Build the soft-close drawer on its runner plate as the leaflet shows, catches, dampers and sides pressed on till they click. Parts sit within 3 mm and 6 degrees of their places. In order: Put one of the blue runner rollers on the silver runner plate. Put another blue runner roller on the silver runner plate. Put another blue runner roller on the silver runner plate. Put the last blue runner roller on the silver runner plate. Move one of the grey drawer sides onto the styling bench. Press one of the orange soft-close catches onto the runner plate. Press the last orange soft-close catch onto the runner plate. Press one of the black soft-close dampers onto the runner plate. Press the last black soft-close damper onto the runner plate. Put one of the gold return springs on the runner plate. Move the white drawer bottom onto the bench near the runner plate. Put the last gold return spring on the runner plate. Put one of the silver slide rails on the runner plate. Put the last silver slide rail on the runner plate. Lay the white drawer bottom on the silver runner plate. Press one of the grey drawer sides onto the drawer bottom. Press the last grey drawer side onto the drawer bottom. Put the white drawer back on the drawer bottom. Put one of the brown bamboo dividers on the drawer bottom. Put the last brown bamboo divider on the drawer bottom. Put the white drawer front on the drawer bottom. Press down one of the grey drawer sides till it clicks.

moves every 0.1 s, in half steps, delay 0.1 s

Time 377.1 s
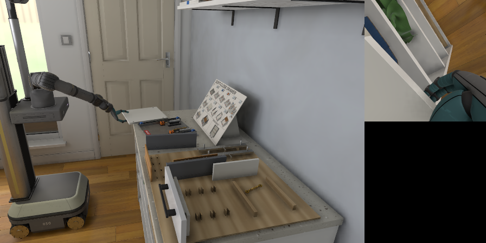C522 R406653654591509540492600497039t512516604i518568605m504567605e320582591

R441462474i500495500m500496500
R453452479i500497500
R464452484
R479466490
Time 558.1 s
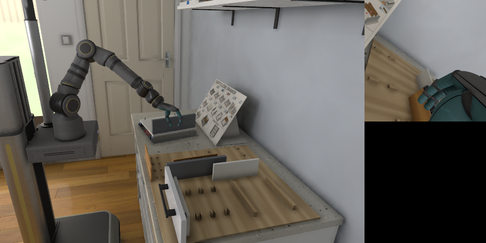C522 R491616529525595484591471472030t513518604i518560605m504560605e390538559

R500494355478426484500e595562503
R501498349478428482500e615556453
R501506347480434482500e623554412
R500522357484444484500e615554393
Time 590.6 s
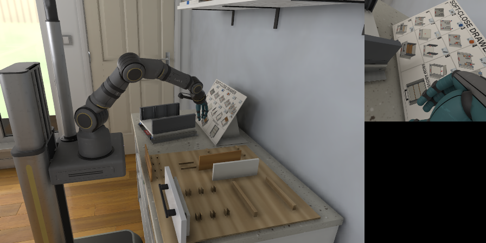C522 R525616555500600499559501581022t513522605i517557606m504557605e451542490

R535498420500584500500
R535496420500584498500
R535496422500584498500
R533496422500582498500
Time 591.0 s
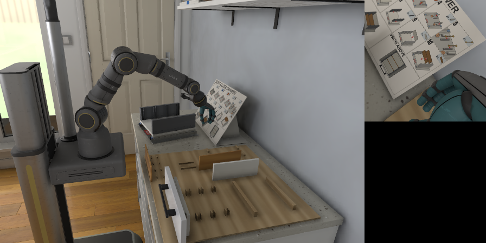C522 R530616542499600499588501548022t513522605i517557606m504557605e444537496

R533498422500582500500
R535498422500582500500
R535498420498582498500
R537498417498584498500
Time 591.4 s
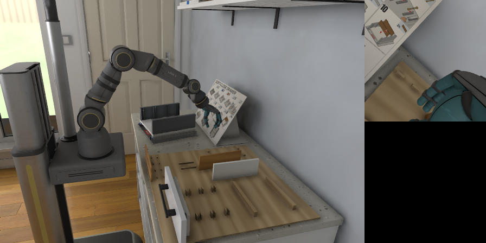C522 R535616530499600500600501506022t513522605i517557606m504557605e442537503

R537498417498584498500
R537498415498584498500
R539500413498584500500
R538500411498582500500
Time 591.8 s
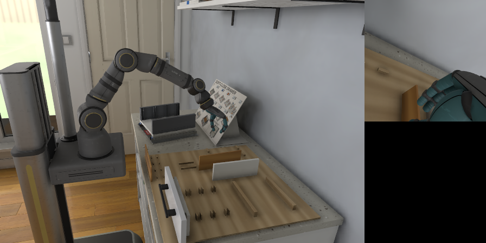C522 R540616517500600501593501462022t513522605i517557606m504557605e444540508

R542500407498582500500
R543502401498582500500
R545510394500582498500
R546520392500580498500
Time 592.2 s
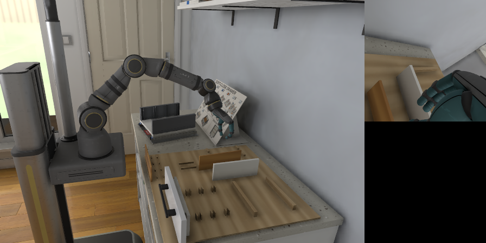C522 R547616503499600500567501426022t513522605i517557606m504557605e452547511

R545540396500572498500
R538558411498560500500
R527570437498540500500
R514568462
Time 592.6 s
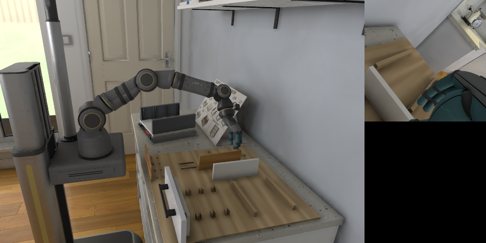C522 R554621487500600500533500406022t513522605i517557606m504557605e465562508

R506550481
hold
hold
hold
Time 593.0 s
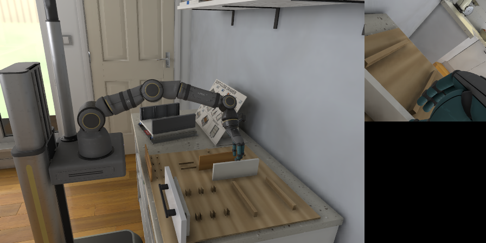C522 R555629483500600500524500403022t513522605i517557606m504557605e469570506

R500500500
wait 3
R500500500
R500500502
hold
hold
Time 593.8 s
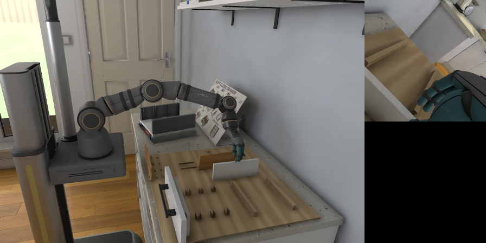C522 R556630483500600500524500403022t513522605i517557606m504557605e469570507

R500500500
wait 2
R504522500502500500500
R506544501502498500500
R506558501
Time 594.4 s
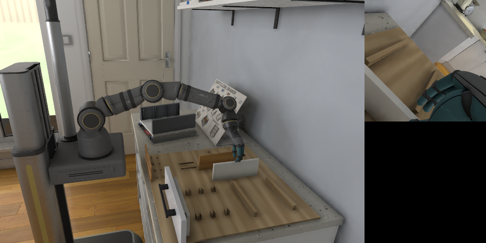C522 R556631483500600500524500403022t513522605i517557606m504557605e469570507

R504556500
R502538500
hold
hold
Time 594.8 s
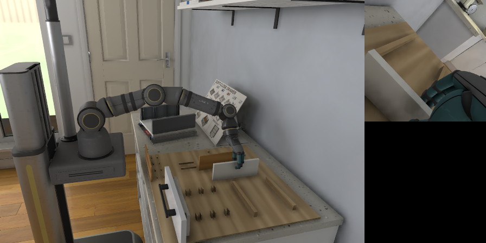C522 R556639483500600500525500403022t513522605i517557606m504557605e471574507

hold
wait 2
Rt500505500i500494500m500495500
hold
Ri500494500m500495500
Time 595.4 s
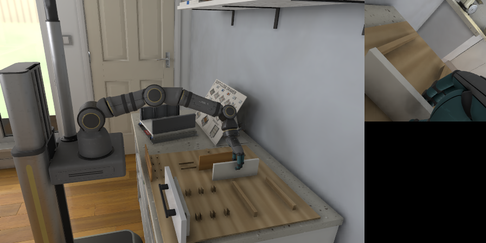C522 R556640483500600500525500403021t513523605i517556606m504556605e471575507

Rt500505500i500493500m499495500
Rt500505500i500494500m499495500
Ri500493500m500495500
Rt499500500i500498499m500494500
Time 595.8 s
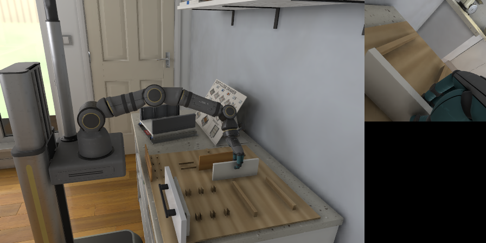C522 R556640483500600500525500403008t513528605i517549606m503550606e471575507

Rt500505498i500495498m500499499
Rt501512496i500492496m500498498
Rt502519493i499489495m500497497
R500490498t502519493i499488495
